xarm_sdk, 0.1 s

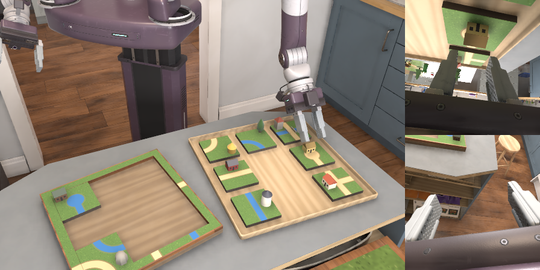R 287 -176 211, 70 51 -50, 71 -56 43, 94. L 139 628 68, 51 44 -74, -65 76 0, 41. Base. Camera 993 633 688, -74 -28 -61, -35 94 0
right.set_servo_cartesian([286.9, -176.4, 210.9, 138.9, -48.7, 85.0])
right.set_gripper_position(850)
left.set_servo_cartesian([138.9, 628.5, 68.3, -180.0, 42.2, -139.4])
left.set_gripper_position(371)
base.move(0.0, 0.0, 0.0)

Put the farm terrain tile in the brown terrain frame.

right.set_servo_cartesian([287.0, -176.6, 210.8, 138.9, -48.7, 85.1])
left.set_servo_cartesian([138.7, 628.1, 65.5, -180.0, 42.2, -139.4])
